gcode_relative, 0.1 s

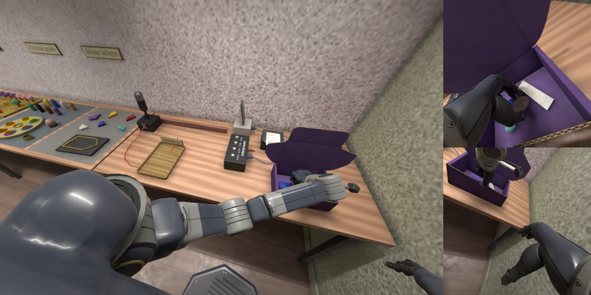R 324 -323 130, 0 0 -100, 100 0 0, 96, tips 15 -12 123, 21 106 124, 4 106 125, -13 107 122, -28 104 102. L 582 -91 30, 2 1 -100, -92 -40 -2, 30, tips 14 -23 125, 24 -68 125, 6 -66 126, -10 -41 62, -22 -40 56. Base. Head 30 44. Camera 104 39 627, 62 36 -70, 50 -87 0

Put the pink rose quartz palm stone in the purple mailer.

T2 G91 G1 X0.1 Y0.4 Z-3.4 A0.0 B0.0 C0.0 S14.8
T2 M100 (thumb) 0.1 2.6 0.9
T2 M100 (middle) 0.1 -2.2 0.6
